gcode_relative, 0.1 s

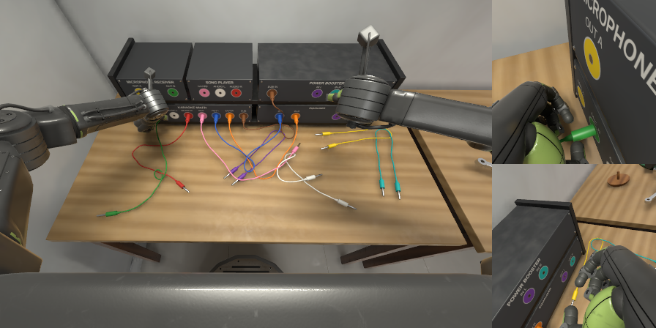R 523 -243 269, 71 23 -67, 17 -97 -17, 14, tips 17 27 106, 17 68 108, 6 44 74, -10 40 66, -22 39 59. L 635 329 66, 50 -15 -86, 0 -99 17, 14, tips 17 -27 106, 17 -68 108, 6 -44 75, -10 -40 66, -22 -39 59. Base. Head 0 58. Camera 93 0 640, 52 0 -85, 0 -100 0

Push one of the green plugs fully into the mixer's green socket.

T1 G91 G1 X0.0 Y0.0 Z0.0 A0.0 B0.0 C0.0 S14.3
T2 G91 G1 X1.4 Y-0.3 Z-1.4 A0.0 B0.0 C0.0 S13.9
